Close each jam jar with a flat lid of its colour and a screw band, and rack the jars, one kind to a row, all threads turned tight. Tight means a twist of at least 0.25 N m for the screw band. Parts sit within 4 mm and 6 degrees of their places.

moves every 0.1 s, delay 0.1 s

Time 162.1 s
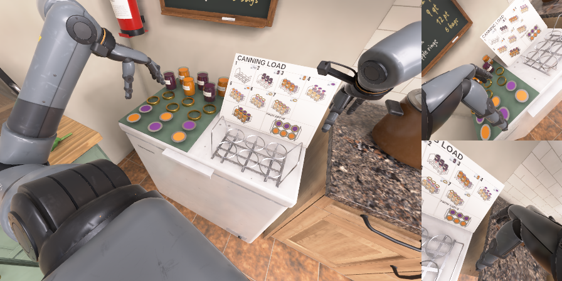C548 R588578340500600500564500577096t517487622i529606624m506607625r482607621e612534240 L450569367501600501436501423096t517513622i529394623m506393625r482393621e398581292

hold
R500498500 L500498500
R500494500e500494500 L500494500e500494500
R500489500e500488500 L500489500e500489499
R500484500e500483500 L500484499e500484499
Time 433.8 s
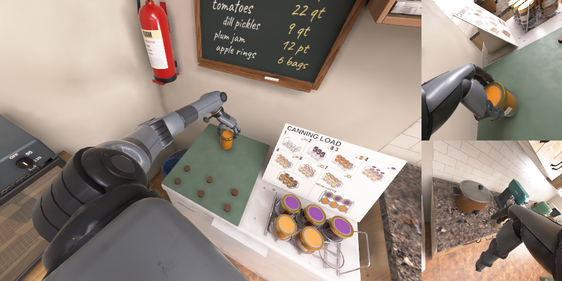C548 R659577225502600501596498527096t517487622i529606623m506607625r482607621e583524146 L525660403501600501402501517065t518494623i527413624m506412624r486457556e458592336

L498498500t500501500i500499500
L498499500500501500500t500502500i500498500m500499500
Lt500502500i500498500m500498500
L499499499500500500500t500506500i500495500m500495500r500501502
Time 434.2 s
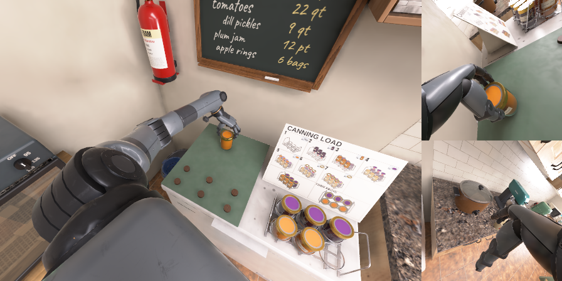C548 R659577225502600500596498527096t517487622i529606623m506607625r482607621e583524145 L524659402501600500402501518070t518496623i527410624m506409624r486457556e458592335

L500496500i501494500m500493500r500501505
L500493500t499503500i500496500r500501505
L501491500t499500500i500500501m500499500r500501505
L502492500500497500500t499496500i500505500m500504500r500502506
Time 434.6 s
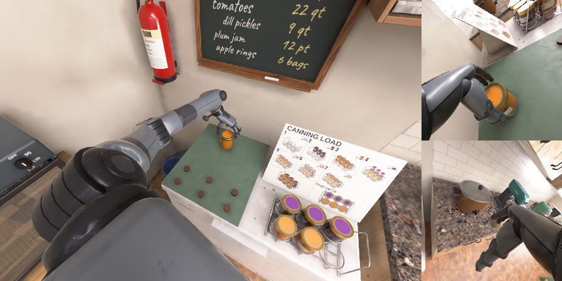C548 R659577225502600500596498527096t517487622i529606623m506607625r482607621e583524145 L524657402500600500402500518081t517502623i528405624m506403624r487458561e457592335

L502495500500482500500t500490500i499510500m500510500
L500499500500467501500t500487500i499511500m500512500
L499500499501460500500t500488500i499506500m500512500
L500500498501459499500t500495500i499505500m500505500e474514481
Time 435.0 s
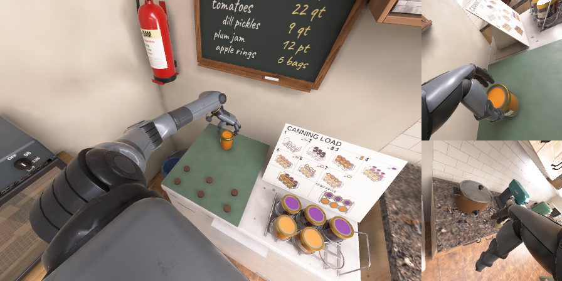C548 R659577225502600500596498527096t517487622i529606623m506607625r482607621e583524145 L525655402499600500401499485060t517491623i527415625m506414624r487460566e445595331

L502500498501459499500t500497500i500504500m500505500
L503500499501459499500t500498500i500503500m500501500
L503500499501458499500t501488499i500506500m500506499r500500498
L502500500501458500500t500498500i500501500m500501500r500500501
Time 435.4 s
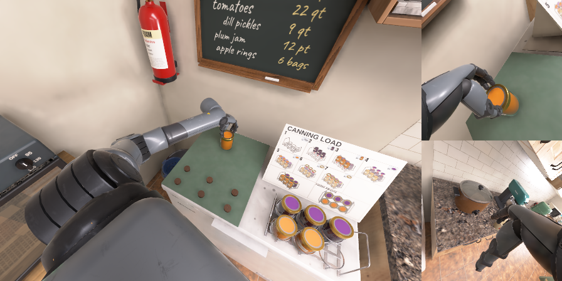C548 R659578225502600500596498527096t517487622i529606623m506607625r482607621e583524145 L525655402500600500429500430050t517486623i527420625m506419624r487460566e443603323

L501500500501458500500t500491499i500505499m500506499r500500499
L501500500501458501500t499506501i500498500m500499501r500500501
L501500500500458501500
L501500500500459501500r500500501
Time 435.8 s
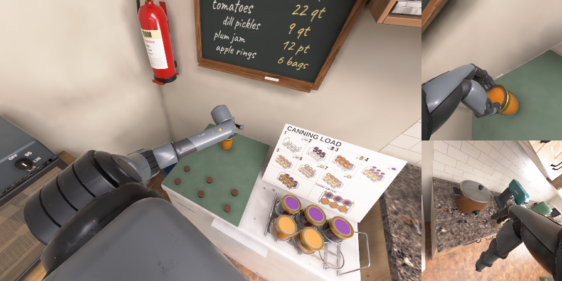C548 R659578225502600500596498527096t517487622i529606623m506607625r482607621e583524145 L525655402501600500484500401043t517482624i526422624m506422624r487460566e454611318

L501500500501459501500i500499500m500499500
L501501500501461501500
L501504500500476501500
L501508500500491501500
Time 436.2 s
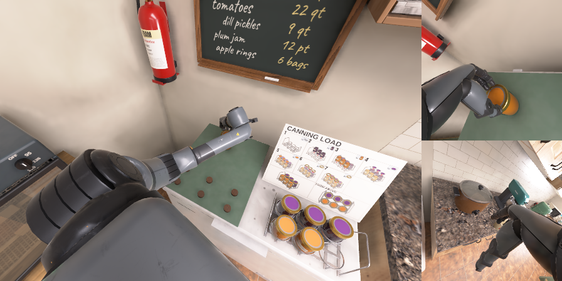C548 R659578225502600500596498527096t517487622i529606623m506607625r482607621e582524145 L525656402501600500540500408049t516486624i527420625m506421625r487460567e469613317

L499510499
L499512499500501500500
L499514499499507501500
L499515499497514501500m500499501
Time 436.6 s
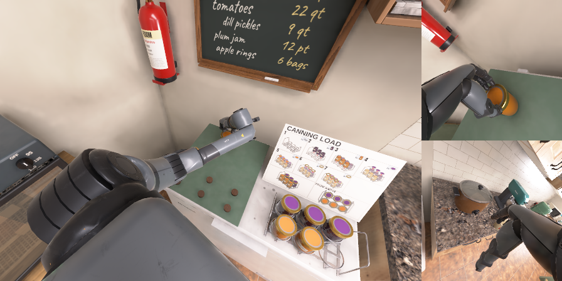C548 R659578225502600501596497527096t517487622i529606623m506607625r482607621e583524146 L526657404501600503542502409049t517486624i527421624m506421624r487460567e469613318

L499516499497518500500t500499499e480502500
L499518500497520500500i500500501
L498520500496521500500t501499499
L498522499496521501500t501499500i500499501
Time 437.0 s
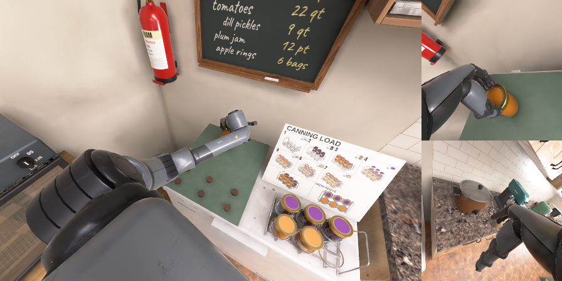C548 R659578225502600501596497527096t517487622i529606623m506607625r482607621e583524147 L526657404501600504516504401049t516487623i526421624m506421624r487460567e460613318

L498522499496521501500m500498502
L498522500495521501500
L498522500495521501500t501498501i500498501m500497502
L498522500495521502500
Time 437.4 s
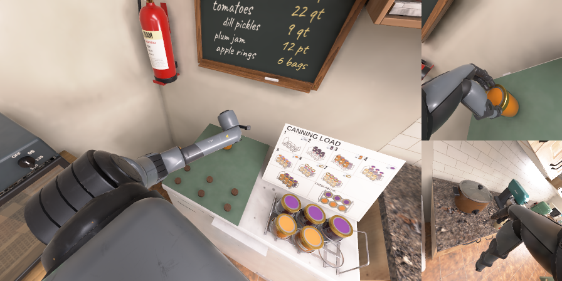C548 R659578225502600501596497527096t517487622i529606623m506607625r482607621e583524147 L526657404502600505485505401049t517488623i526422624m506422624r487460567e452611319

L498522500495521502500t501497500
L498523500495521502500i500497501m500496502
L498523500495516502500t501496500m500495502
L498523500495510502500
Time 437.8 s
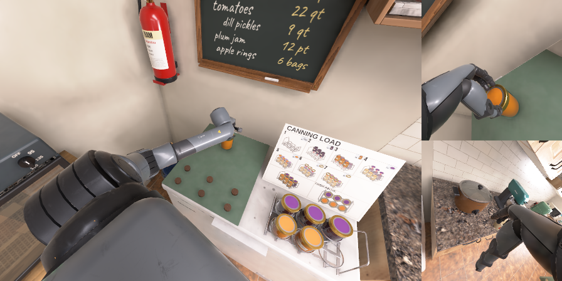C548 R659578225502600501596497527096t517487622i529606623m506607625r482607621e583524147 L526657404502600504456505410049t517487623i526422625m506422624r487460567e447608322

L498523500496506502500i500497500
Li500497500
Lm500494501
hold
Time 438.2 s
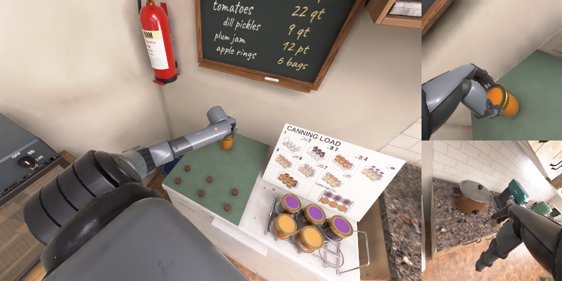C548 R659577225502600501596497527096t517487622i529606623m506607625r482607621e583524147 L526657404502600505450505413049t517487624i526421625m506422624r487460567e446607322

Lt500496500i500496501
L499524500495504502500m500494502
L499526500496507502500t499497500
L499527499496510503500
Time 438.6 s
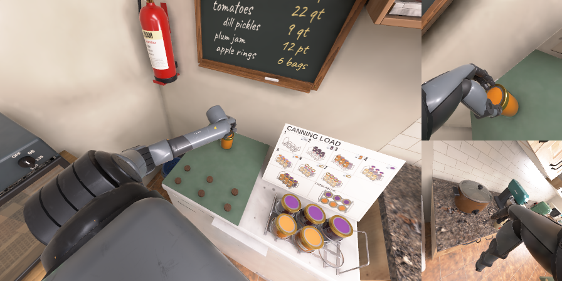C548 R659577225503600501596497527096t517487622i529606623m506607625r482607621e583524147 L526657405503600504446505416049t517486623i527420625m506420624r487460567e446606323

L499527499496510503500
L500527499495507503500i500498500
hold
Lt501498501i500499500
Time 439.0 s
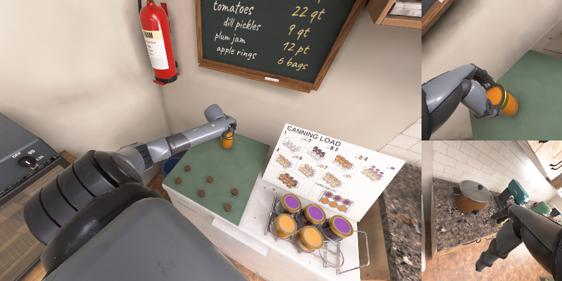C548 R659577225503600501596497527096t517487622i529606623m506607625r482607621e584524147 L526657405503600505439505421049t516485623i527420625m506419624r487460567e445605324

Lm500497502
Lt501498500
L500527497495504503500
L500527497495508503500t502498500
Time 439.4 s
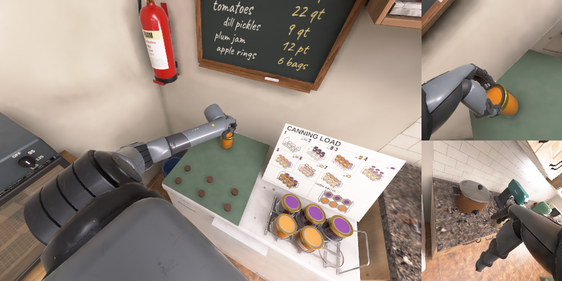C548 R659577225503600501596497527096t517487622i529606623m506607625r482607621e584524147 L526657405503600505437505422049t516486624i527420625m506420624r487460567e445604324

L500527497495510503500
L499527496495510503500
L499527496495507503500i500499500
Lt501499500
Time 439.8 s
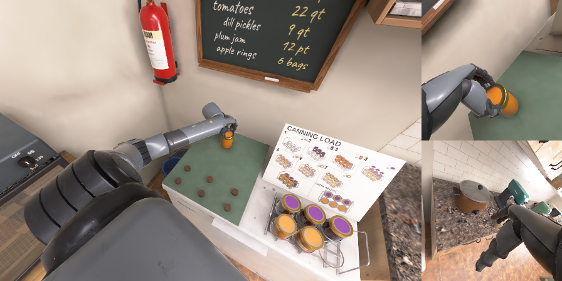C548 R659577225503600501596497527096t517487622i529606623m506607625r482607621e584524147 L526657405503600505429506430049t517485624i527419624m506420624r487460567e443602325

Li500500501
Li500501501m500497503
hold
L500527495495505503500
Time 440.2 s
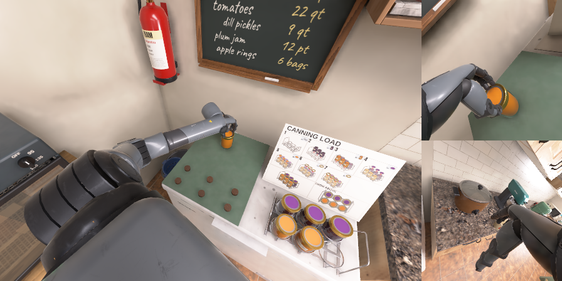C548 R659577225503600501596497527096t517487622i529606623m506607625r482607621e583524147 L526657405503600505429506430049t517486623i527420625m506420625r487460567e443602325

L500528495494508503500m500497502
L500528495494510504500i500501500
L500528494495510504500t500499500m500498502
L499528494495507504500
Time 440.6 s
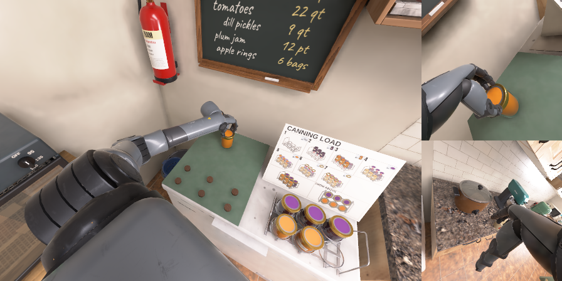C548 R659577225503600501596497527096t517487622i529606623m506607625r482607621e584524147 L526657406504600506421506439049t517486623i527419625m506420625r487460567e443600327

L499528493494504504500i500502500
hold
hold
L499526493t500500501
